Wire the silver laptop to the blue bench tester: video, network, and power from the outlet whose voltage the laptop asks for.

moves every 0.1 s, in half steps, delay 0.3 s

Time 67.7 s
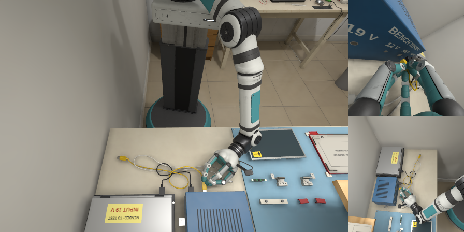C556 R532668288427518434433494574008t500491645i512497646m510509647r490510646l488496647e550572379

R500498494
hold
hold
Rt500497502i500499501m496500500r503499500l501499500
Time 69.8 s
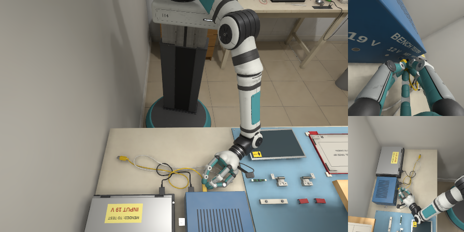C556 R532669286426518435433494574010t500489647i512496648m509510648r490511648l488496647e550574379

R498506490t500508499m498497498
R499504492t500508499i494500497m497496498r506495497l503500499
Rt500507496i487502496m493490495r510490494l508501497
R498500494t500508494i484502495m492487493r511488492l511502495
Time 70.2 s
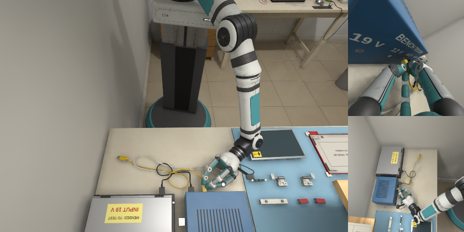C556 R532670285426518435433494574010t500493648i512498648m509513648r489512649l487497647e549577380

Ri484502495m492486493r512487492l511501495
Ri484502495l510501495
R497498497499496498500t500507496i485501494m493487493r512489492
R498498501502486495500t500497499i494499496m498493495r508495494l503498497
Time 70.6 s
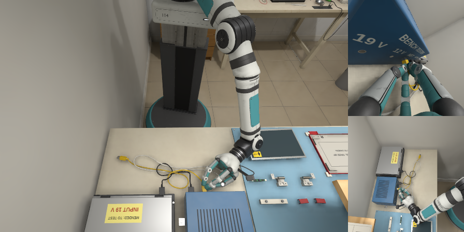C556 R533671285426518435433493574008t500496648i510500649m508514649r488511650l489499647e549579381

R498498505504476492500t500484501i508495497m505502497r501504496l493494499
R498496507505464490500t500483499i515493496m508508498r497510497l487492500
R499496509508454487500t500481501i514494497m508509499r495512499l488494501
R498494513509448484500r495512500
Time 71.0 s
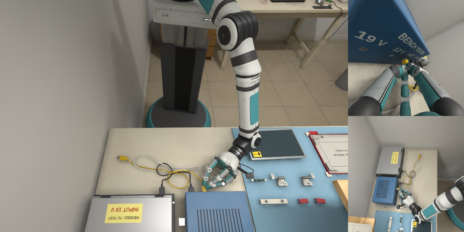C556 R533670285431520431428494570007t500496646i510499650m507513648r489510648l488499646e549575379

R495494517509446484500r495509501
R491496516509448484500m501501500r496508501
R485498512507448485500t500499500r497507502
R477500506506456487500
